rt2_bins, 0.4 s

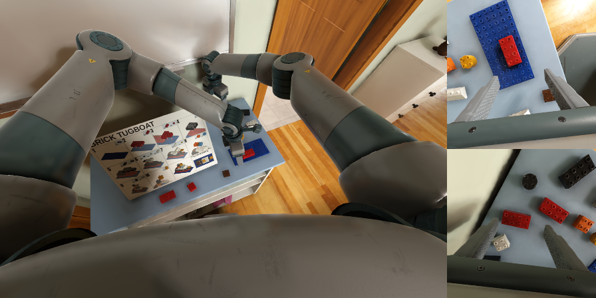R 747 -26 70, 4 -4 -100, -76 -65 0, 88. L 451 -101 77, 5 -17 -98, -100 -8 -3, 88. Base. Head -5 61. Camera 123 -6 721, 48 -4 -87, -9 -100 0

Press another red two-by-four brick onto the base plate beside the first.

0 132 131 120 128 128 121 80 99 191 128 138 125 63 80 128 128 128 128 128
